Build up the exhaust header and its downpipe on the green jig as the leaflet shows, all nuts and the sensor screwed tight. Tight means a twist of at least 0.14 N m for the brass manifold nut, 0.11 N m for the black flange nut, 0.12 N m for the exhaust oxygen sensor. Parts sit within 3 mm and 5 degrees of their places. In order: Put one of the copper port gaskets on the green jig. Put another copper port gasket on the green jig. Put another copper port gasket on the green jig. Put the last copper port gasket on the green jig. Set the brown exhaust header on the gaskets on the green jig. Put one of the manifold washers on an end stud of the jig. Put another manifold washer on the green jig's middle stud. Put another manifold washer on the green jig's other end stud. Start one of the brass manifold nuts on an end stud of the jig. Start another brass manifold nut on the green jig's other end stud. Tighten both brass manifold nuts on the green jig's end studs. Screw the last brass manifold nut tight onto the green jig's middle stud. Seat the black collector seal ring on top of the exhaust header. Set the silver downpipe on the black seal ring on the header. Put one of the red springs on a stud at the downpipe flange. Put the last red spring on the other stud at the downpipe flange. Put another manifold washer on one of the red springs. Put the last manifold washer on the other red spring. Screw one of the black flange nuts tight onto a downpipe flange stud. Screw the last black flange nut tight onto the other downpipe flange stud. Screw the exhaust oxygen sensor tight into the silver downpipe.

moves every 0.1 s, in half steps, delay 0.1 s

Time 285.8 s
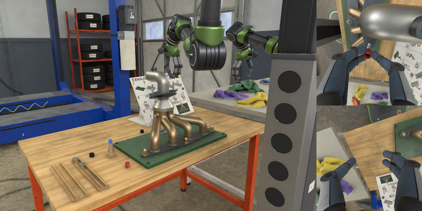C515 R615547559500600500412500453062t500460645i512539646m488539647e649509482 L522540535504600493439508579009t500512646i512486646m488486647e544513446

L501522498
L500528497t500494498i500505499
L500534497
L500540497
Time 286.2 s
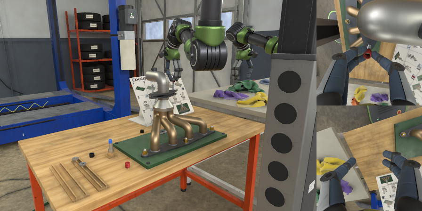C515 R615547559500600500412500453062t500460645i512539646m488539647e649509482 L522544535504600493439508579009t500512646i512486647m488486647e544513444

L501542498
L501536498
L501530498
L501522498
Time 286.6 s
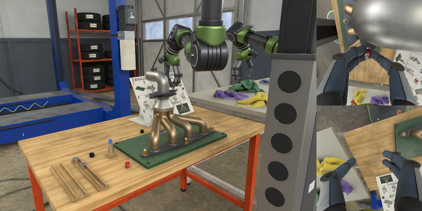C515 R615547559500600500412500453062t500460645i512539646m488539647e649509482 L522551535504600493439508579009t500512646i512486647m488486647e544513442

L501516498
hold
hold
hold
